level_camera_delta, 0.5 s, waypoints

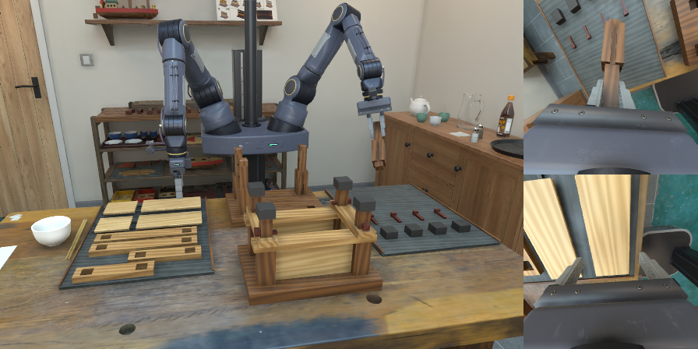R -285 485 1213, 0 100 0, -18 0 98, 103. L 411 309 1300, 16 96 -22, -92 23 33, 26. Base. Camera 562, 0 34 94, 100 0 0

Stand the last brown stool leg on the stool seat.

R500500500 L381498440547547471474 B500500500
